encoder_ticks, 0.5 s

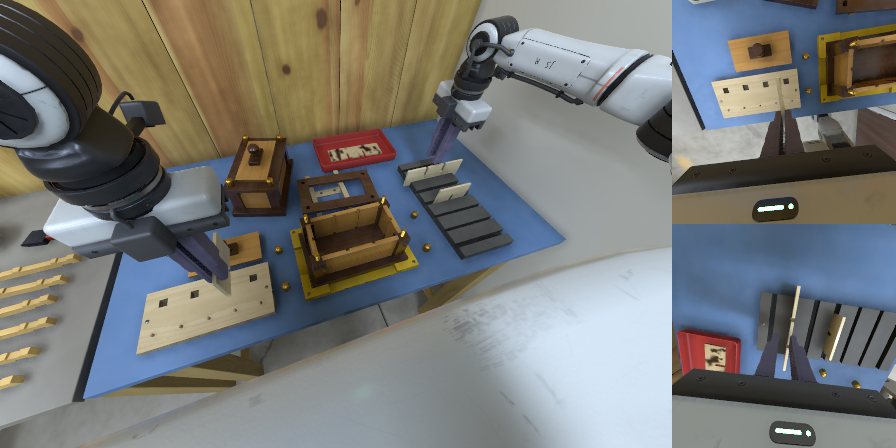R joints 92 59 -92 71 -90 86 -76, 542 -451 951, 6 0 -100, -100 2 -6, 20. L joints 101 35 -85 124 104 -94 89, 329 100 1029, 0 -1 -100, -3 -100 1, 5. Torso joints 380. Base. Head -19 54. Camera 139 -24 1340, 56 -19 -81, -32 -95 0
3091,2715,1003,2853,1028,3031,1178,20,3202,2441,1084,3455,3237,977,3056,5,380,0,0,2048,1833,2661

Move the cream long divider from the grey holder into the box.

3091,2705,999,2815,1038,3066,1150,20,3202,2441,1084,3455,3237,977,3056,0,380,0,0,2048,1833,2661
